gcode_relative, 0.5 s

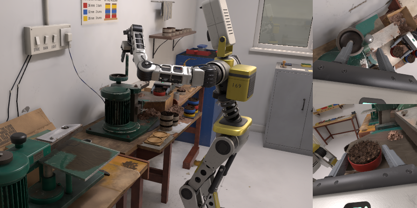R 456 -74 955, -26 95 -17, 96 27 1, 84. L 564 131 1177, 42 -32 -85, -61 -79 0, 60. Base. Camera -474 1751 1518, 44 -85 -30, -88 -47 5

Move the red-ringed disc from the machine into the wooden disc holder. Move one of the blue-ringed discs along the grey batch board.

T1 G91 G1 X25.8 Y8.0 Z-2.5 A8.2 B2.2 C-5.5 S83.8
